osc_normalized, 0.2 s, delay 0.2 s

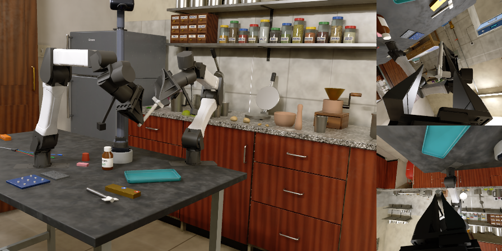R 286 52 213, -37 72 -58, -81 -56 -17, 11. L 226 124 271, 42 -83 -36, 81 17 56, 70. Camera 1540 -62 412, -96 22 -16, 21 98 4

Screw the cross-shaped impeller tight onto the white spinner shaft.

[0.000, 0.000, 0.000, 0.000, 0.000, 0.000, 0.85, -0.012, -0.002, 0.002, -0.336, 0.387, 0.358, -0.87]
